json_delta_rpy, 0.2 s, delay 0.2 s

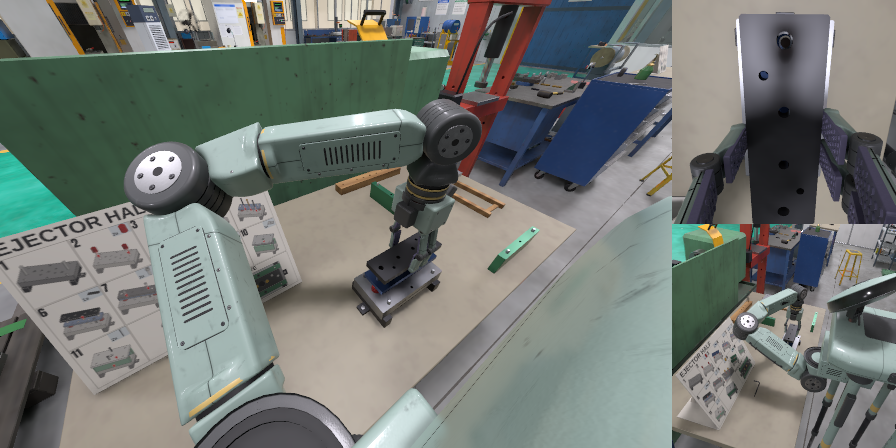R 395 -346 145, 0 -1 -100, -100 2 0, 56. Base. Camera 225 -48 503, 61 -42 -67, -57 -82 0

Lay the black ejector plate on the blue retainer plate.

{"arm": {"position": {"x": -0.1, "y": -0.1, "z": -6.6}, "rotation": {"roll": -0.3, "pitch": -0.4, "yaw": -0.5}, "grip": 0.38}}
